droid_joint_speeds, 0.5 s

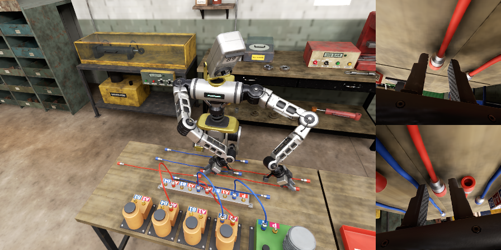R joints 73 -19 -123 66 -95 99 0, 328 3 824, 2 -65 -76, 100 3 -1, 29. L joints 62 70 -107 106 37 -87 -33, 317 491 824, -1 68 -73, -100 -2 0, 29. Torso joints 469. Base. Camera 1146 199 1838, -74 -27 -62, -29 95 -6

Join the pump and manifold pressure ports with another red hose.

[-0.06, 0.00, 0.03, -0.05, -0.07, 0.04, -0.01, 1.00, -0.01, -0.02, 0.00, -0.02, 0.00, 0.02, 0.00, 1.00, -0.004, 0.000, 0.000, 0.000]
